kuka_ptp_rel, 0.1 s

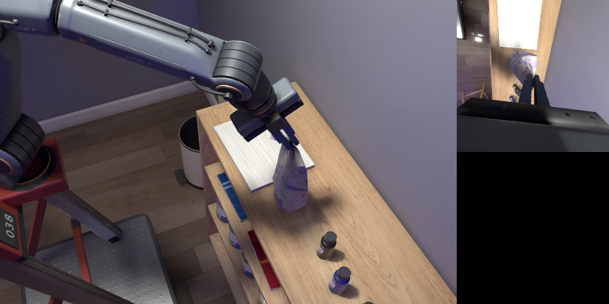R joints 34 14 92 19 52 -133, 626 -313 1222, 47 0 -88, 88 0 47, 7. Torso joints 658. Camera 290 -783 1914, 23 57 -79, 93 -38 0

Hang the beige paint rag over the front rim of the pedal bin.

PTP_REL {A1 -0.67, A2 -0.69, A3 0.62, A4 -0.32, A5 -0.16, A6 0.80}
GRIP(5.4)
